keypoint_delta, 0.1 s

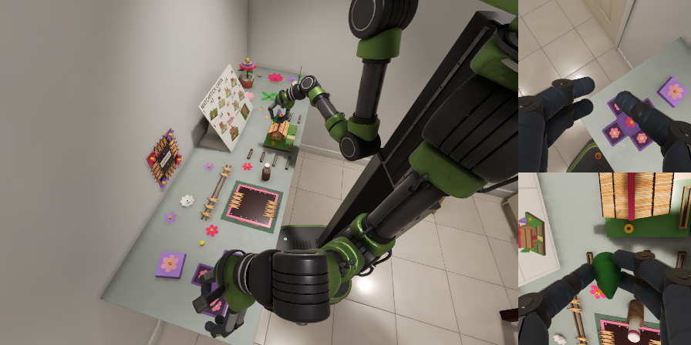R 121 736 914, -26 96 7, 93 27 -24, 15, tips 0 -16 145, 12 16 147, -12 16 147. L -65 515 59, -42 85 -31, -59 0 81, 20, tips 0 19 145, 12 -18 147, -12 -18 147. Base. Camera 935, 4 79 61, 100 -5 0

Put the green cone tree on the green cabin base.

R489529503535512491509500498t500507498i500493498m500493498 L500500500497500503503500496t500500500i500500500m500500500 B500500500
